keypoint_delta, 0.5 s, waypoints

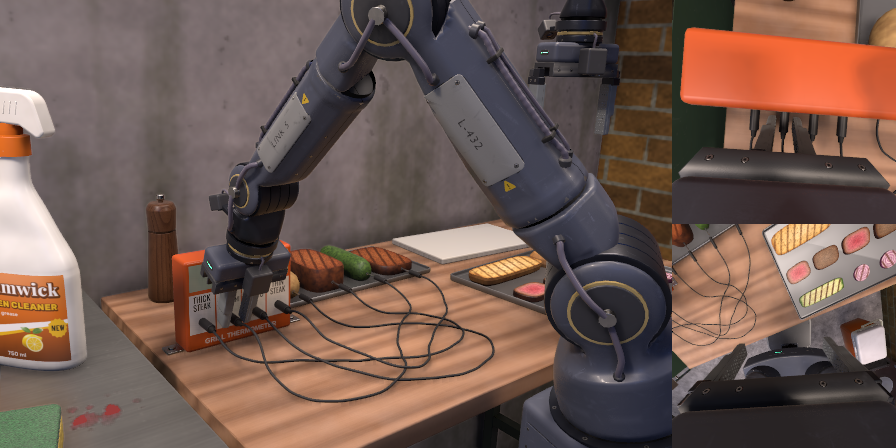R 353 86 940, 0 100 0, 95 0 30, 110. L -139 360 840, -23 92 31, 81 0 59, 23. Camera 412, 1 25 97, 100 -2 0

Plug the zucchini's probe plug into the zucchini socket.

R500500500500500500500500500 L503486496504500503496499498
